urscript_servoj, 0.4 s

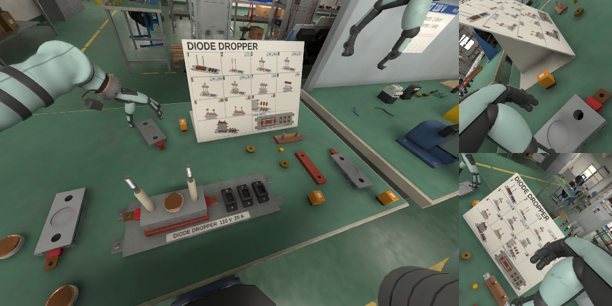R joints 117 106 -55 102 144 -111 55, 467 -371 321, -1 0 -100, 98 21 -1, 53, tips 13 6 104, 20 72 105, 5 72 106. L joints 99 44 -64 58 127 -76 -14, 694 86 62, 0 0 -100, -39 92 0, 75, tips 13 4 104, 20 -83 106, 6 -83 105. Torso joints 120. Base. Camera 236 -28 396, 60 -25 -76, -29 -95 9
servoj([2.0352, 1.8580, -0.9521, 1.7888, 2.5050, -1.9427, 0.9586]) # right
rq_move(87) # right
set_thumb([0.013, 0.006, 0.104]) # right
set_index([0.020, 0.072, 0.105]) # right
set_middle([0.005, 0.072, 0.106]) # right
servoj([1.7317, 0.7597, -1.1095, 1.0103, 2.2198, -1.3318, -0.2397]) # left
rq_move(18) # left
set_thumb([0.013, 0.004, 0.104]) # left
set_index([0.020, -0.083, 0.106]) # left
set_middle([0.006, -0.083, 0.105]) # left
set_torso([0.120])
set_base([0.000, 0.000, 0.0000])

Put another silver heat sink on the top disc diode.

servoj([1.6887, 0.7451, -1.1069, 1.0112, 2.1851, -1.2905, -0.2677]) # left
rq_move(19) # left
set_index([0.020, -0.083, 0.105]) # left
